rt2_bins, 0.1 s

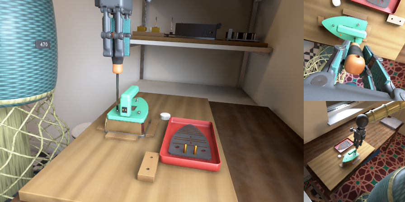R 543 -111 236, 0 1 -100, 12 -99 -1, 31. Camera 798 -593 280, -29 90 -31, 94 32 5

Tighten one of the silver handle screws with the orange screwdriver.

0 129 128 128 127 128 85 196
